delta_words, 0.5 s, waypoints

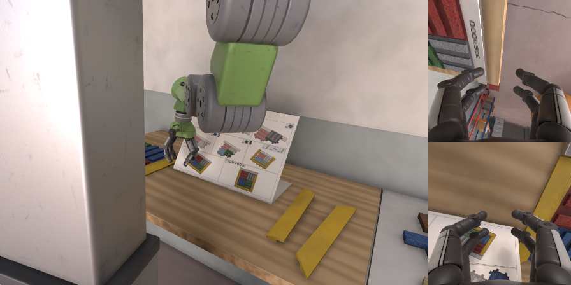R -102 378 940, -5 100 2, -95 -5 32, 42, tips 18 -29 147, 18 29 147, -18 29 146, -18 -29 147. L -508 321 889, -18 92 35, -51 22 -83, 54, tips 18 35 146, 18 -35 146, -18 -35 146, -18 35 146. Base. Camera 1227, 2 31 95, 100 -6 0

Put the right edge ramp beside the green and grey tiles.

R tipaway 0 open 1t500501500i500500500m500500500r500500500 L tipnear 1 open 1t500500500m500500500r500500500 B508438544
